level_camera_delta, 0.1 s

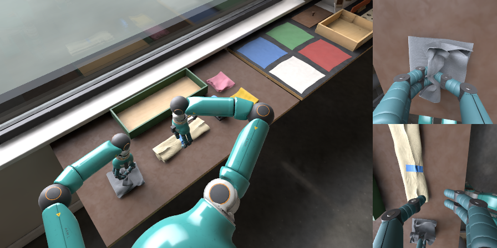R -41 958 633, -1 100 0, 63 0 -78, 36, tips 0 -27 146, 12 26 147, -12 26 147. L -302 1066 519, -13 99 -10, 84 17 52, 0, tips 0 6 143, 12 -8 145, -12 -9 146. Base. Camera 1119, -2 80 60, 100 2 0

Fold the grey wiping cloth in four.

R500500500500500500501t500500500i500500500m500500500 L501500501500500501500t500491496i500508497m500509497
